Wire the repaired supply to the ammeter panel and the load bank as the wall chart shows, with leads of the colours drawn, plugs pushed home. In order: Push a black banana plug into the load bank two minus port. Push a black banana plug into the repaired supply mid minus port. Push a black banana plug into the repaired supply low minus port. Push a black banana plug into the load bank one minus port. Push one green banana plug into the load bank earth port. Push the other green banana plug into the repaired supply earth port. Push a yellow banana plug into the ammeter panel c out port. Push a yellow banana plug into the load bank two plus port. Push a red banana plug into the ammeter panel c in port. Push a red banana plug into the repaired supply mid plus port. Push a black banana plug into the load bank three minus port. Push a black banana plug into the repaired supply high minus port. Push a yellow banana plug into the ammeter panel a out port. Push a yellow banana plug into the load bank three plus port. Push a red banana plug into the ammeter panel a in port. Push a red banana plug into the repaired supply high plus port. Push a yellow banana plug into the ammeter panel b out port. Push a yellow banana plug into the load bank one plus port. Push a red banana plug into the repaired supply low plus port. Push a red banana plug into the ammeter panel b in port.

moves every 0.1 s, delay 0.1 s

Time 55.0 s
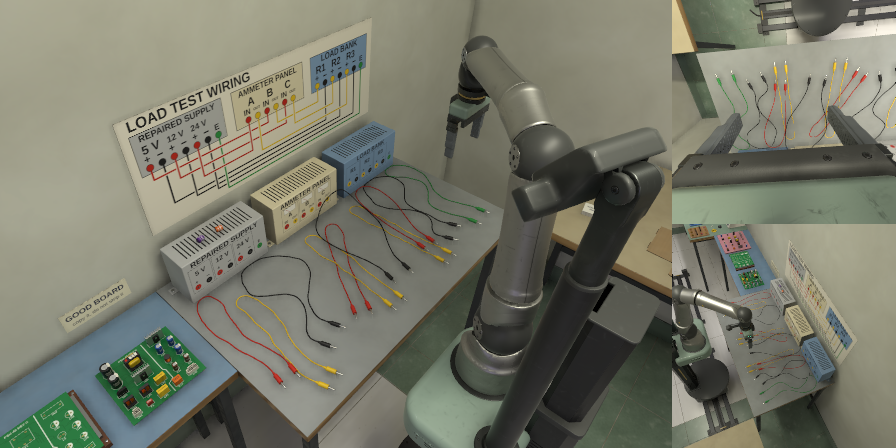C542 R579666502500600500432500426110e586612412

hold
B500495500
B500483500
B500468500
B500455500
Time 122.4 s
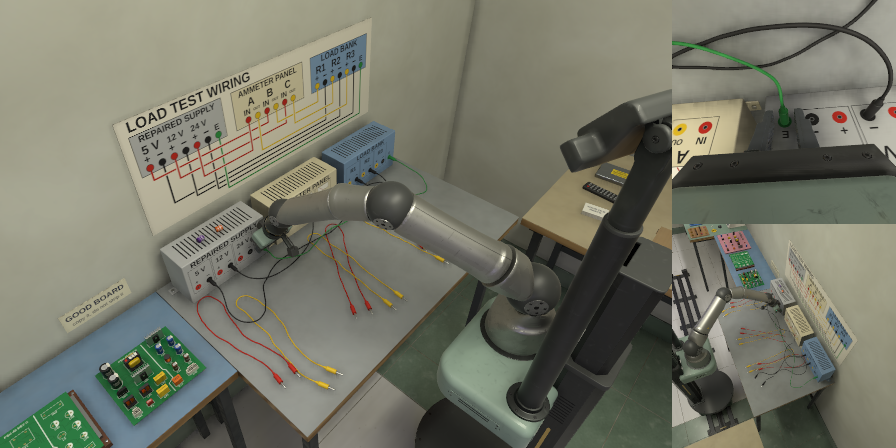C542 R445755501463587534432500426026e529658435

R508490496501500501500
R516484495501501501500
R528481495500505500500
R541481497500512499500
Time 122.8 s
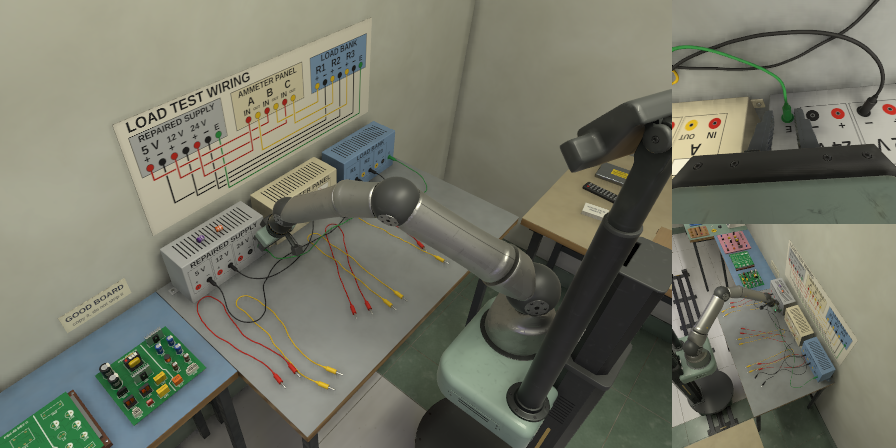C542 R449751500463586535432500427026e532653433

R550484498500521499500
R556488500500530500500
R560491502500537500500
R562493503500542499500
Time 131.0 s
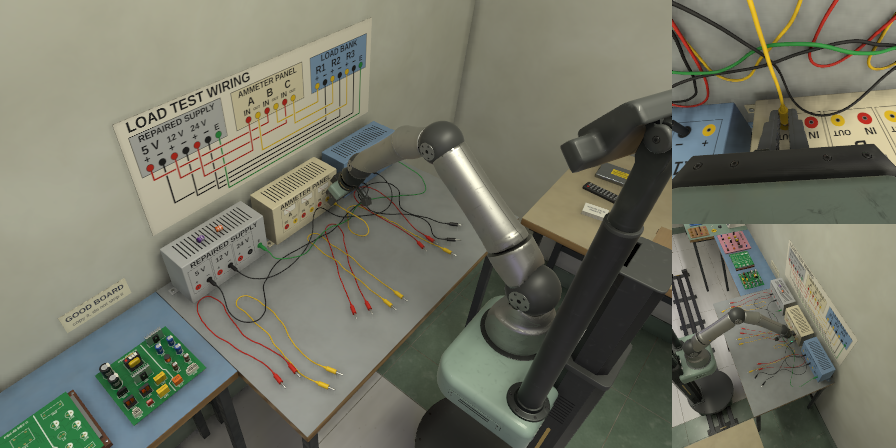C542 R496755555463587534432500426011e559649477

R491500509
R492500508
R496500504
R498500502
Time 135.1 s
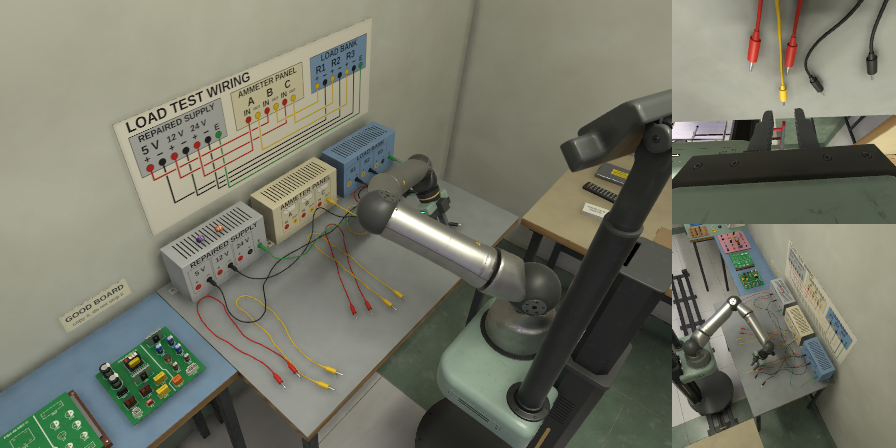C542 R583753510539587468563500577027e525675450

hold
hold
R501503500500500500500
R502507499
R503514498
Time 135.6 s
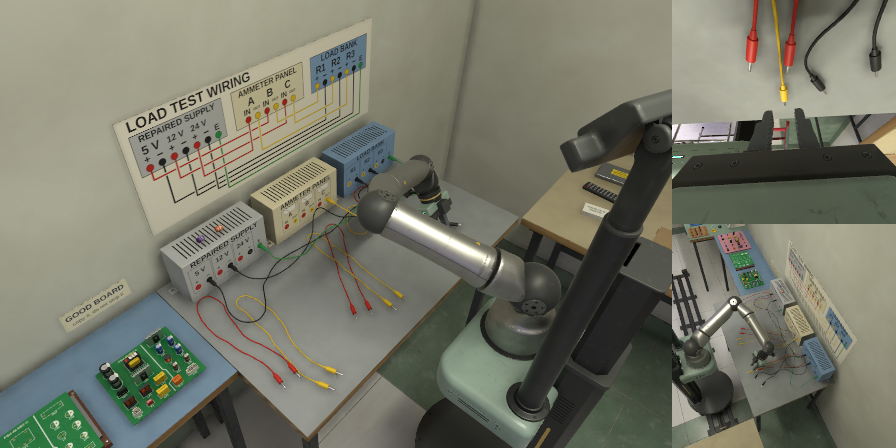C542 R583754510538587468564500577027e525676450

R504519496
R505521496
R505521496
R504516497
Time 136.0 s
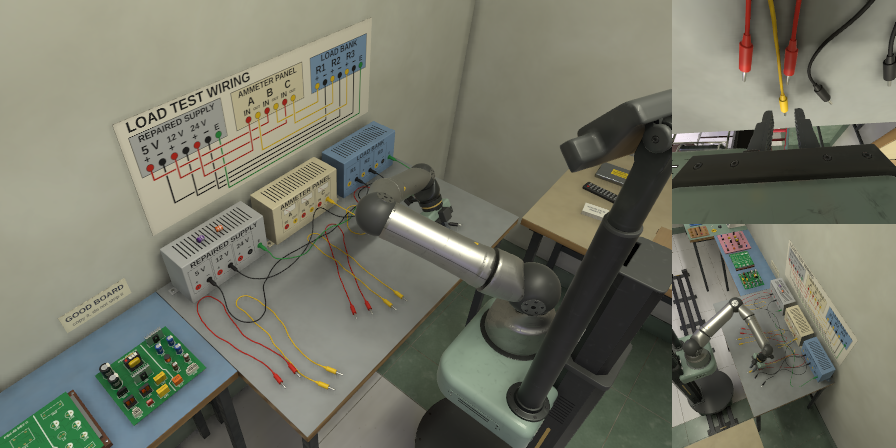C542 R585761508538587468564500577027e524679452

R502509498
R501504500
hold
R500500500
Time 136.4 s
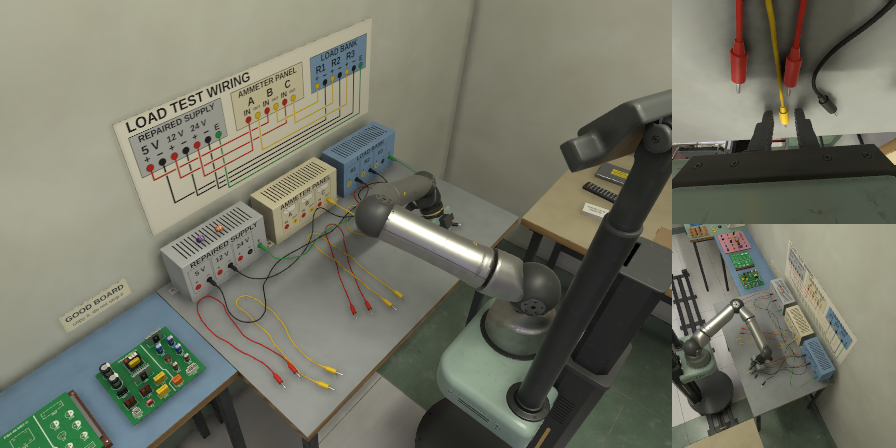C542 R586766508538587468564500577027e524681453

hold
R500500500500500500474
hold
hold
hold
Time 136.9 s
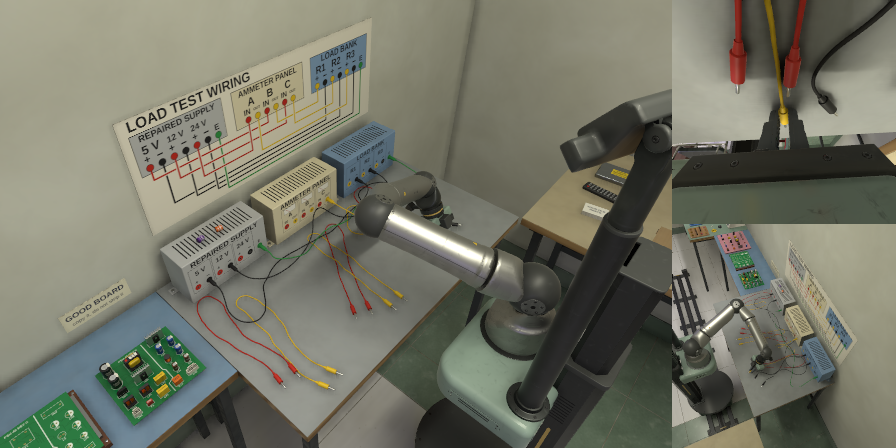C542 R586766508538587468564500577011e524681453

R500499500
R500496500e499502499
R500492501500499500500
R499485504500493500500
R497477508500486500500
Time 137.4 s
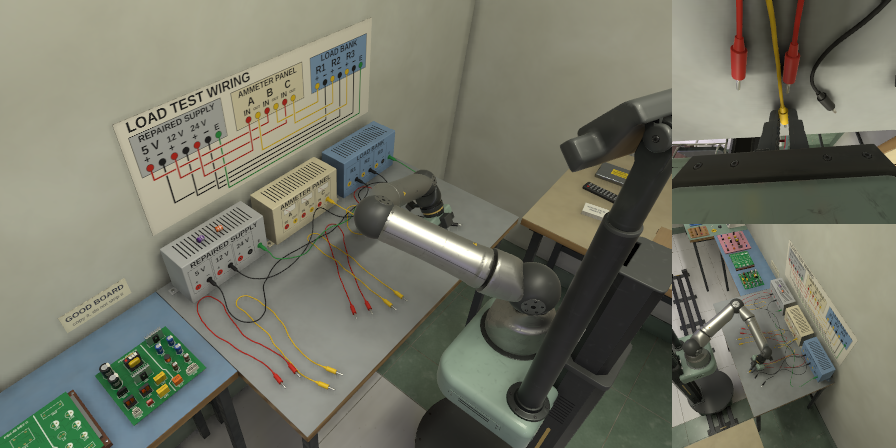C542 R586764508539587469563500577011e524681452

R494472517500477500500
R491471526500468500500
R487474533500462499500
R484478537500459499500e503483485
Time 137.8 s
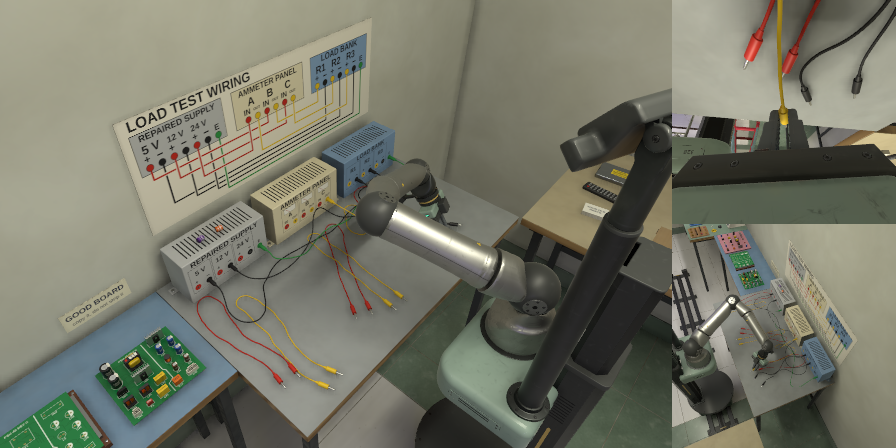C542 R584752515547587483534500594011e524672445

R480484540500459500500e506482490
R478488541500459500500e510478495
R477491542501458500500e513476500
R476494543501458501500e517474506
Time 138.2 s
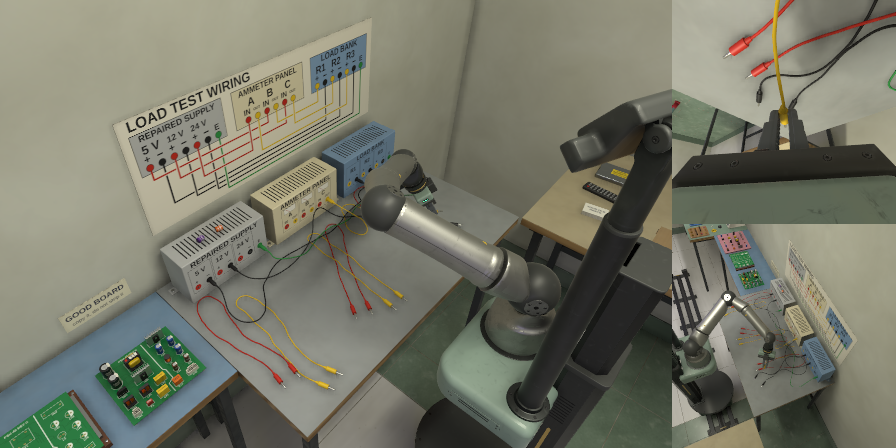C542 R573744535547587518464501593011e529661441

R475497542500458501500
R474499541500458500500
R472501540500458501500
R471503539500458501500
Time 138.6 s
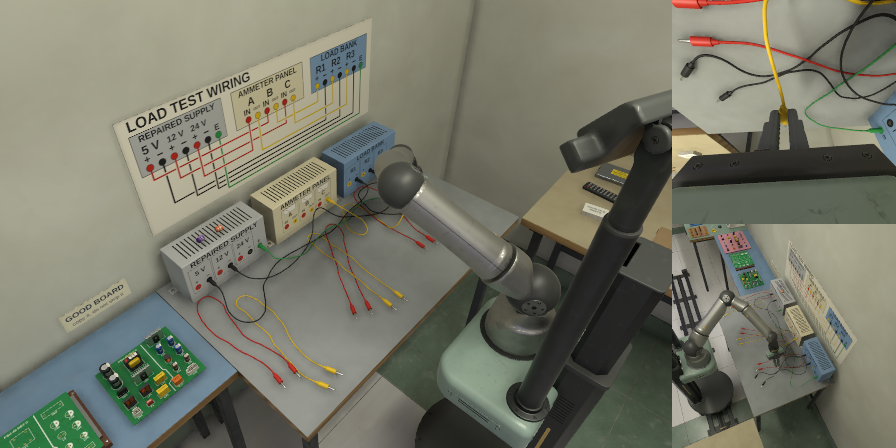C542 R562743553527587542415501552011e541649450

R471505538500458501500
R470507536500458501500
R470508534500459501500
R470509532500460502500
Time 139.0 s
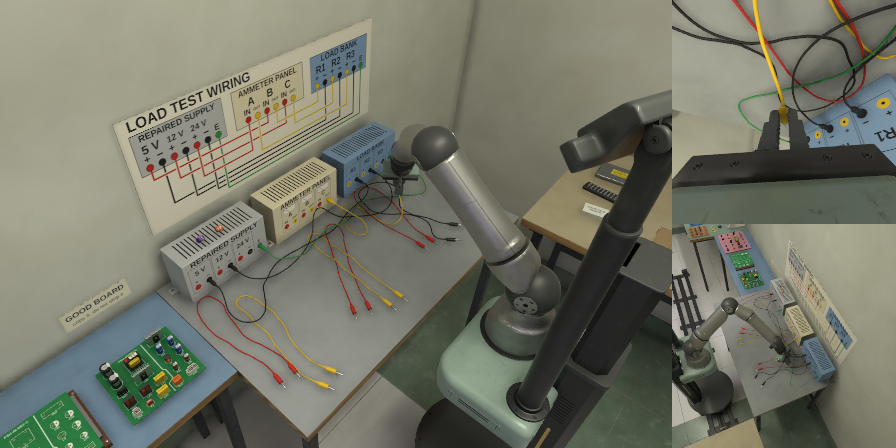C542 R548746569497587549400502491011e562641471

R470511530500461502500
R472513528500462501500
R476514523499469501500
R482513517499479502500
